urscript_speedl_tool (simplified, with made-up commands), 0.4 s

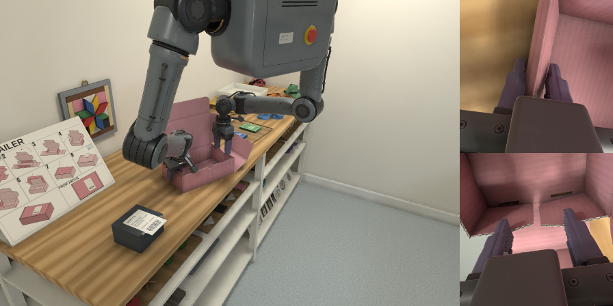R -11 659 1265, -1 100 1, -65 -1 76, 62. L -207 707 1106, -24 92 30, 77 -1 64, 26. Base. Camera 1586, 2 47 88, 100 -3 0

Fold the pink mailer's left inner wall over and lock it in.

right: speedl(in_tool([0.000, 0.000, 0.000, 0.00, 0.00, 0.00]), a=5)
right: rq_move(86)
left: speedl(in_tool([-0.008, -0.009, 0.021, -0.01, 0.02, 0.01]), a=5)
left: rq_move(224)
set_base([0.000, 0.000, 0.000])
